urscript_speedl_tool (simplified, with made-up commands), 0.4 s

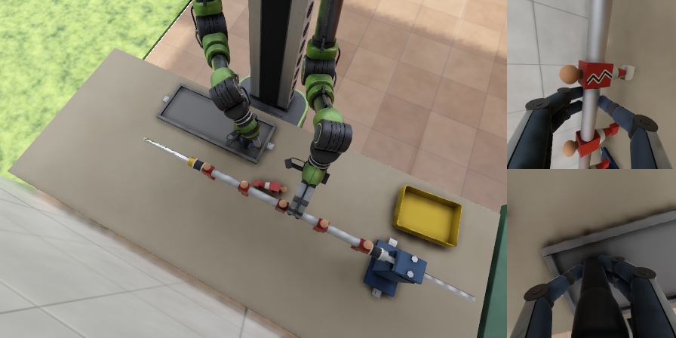R -29 860 417, -4 100 1, -80 -3 60, 18, tips 0 -17 144, 12 17 146, -12 19 146. L 114 758 157, -40 47 -79, 21 88 42, 17, tips 0 16 144, 12 -18 146, -12 -18 146. Base. Camera 889, -1 94 35, 100 1 0

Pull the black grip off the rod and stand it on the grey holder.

right: speedl(in_tool([0.000, 0.000, -0.013, 0.00, 0.00, 0.00]), a=5)
right: rq_move(249)
right: set_thumb([0.000, 0.000, 0.000])
right: set_index([0.000, 0.000, 0.000])
right: set_middle([0.000, 0.000, 0.000])
left: speedl(in_tool([0.000, -0.001, 0.001, 0.00, 0.00, 0.00]), a=5)
left: rq_move(251)
left: set_thumb([0.000, 0.000, 0.000])
left: set_index([0.000, 0.000, 0.000])
left: set_middle([0.000, 0.000, 0.000])
set_base([0.000, 0.000, 0.000])
